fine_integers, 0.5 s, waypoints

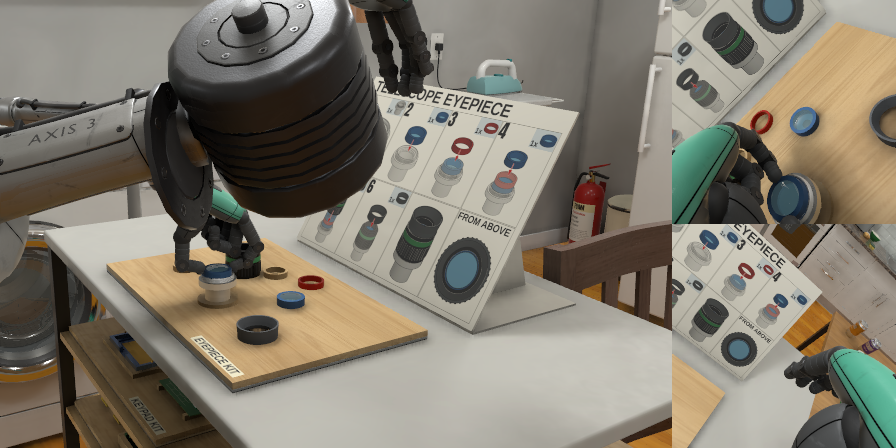R 516 -146 313, 0 0 -100, 100 0 0, 96, tips 15 -12 123, 21 106 124, 4 106 125, -13 107 122, -28 104 102. L 491 84 47, -4 -1 -100, -96 26 4, 19, tips 17 -23 107, 17 -69 108, 6 -45 62, -10 -43 56, -22 -42 51. Camera 44 -739 398, 59 76 -29, 80 -60 3
51632,-14645,31291,-22210,-22210,6,9600,1492,-1201,12307,2112,10562,12425,394,10631,12533,-1256,10666,12163,-2815,10434,10224,49081,8387,4698,18844,-24698,-299,1858,1679,-2308,10690,1715,-6854,10806,613,-4479,6248,-1004,-4313,5565,-2187,-4178,5105

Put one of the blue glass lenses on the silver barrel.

51651,-14617,31298,-22210,-22212,4,9600,1492,-1200,12307,2112,10562,12425,393,10631,12533,-1256,10666,12164,-2815,10434,10224,48982,8410,4683,18857,-24716,-306,1901,1678,-2210,10690,1713,-6871,10800,614,-4482,6239,-1035,-4259,5579,-2130,-4113,5116
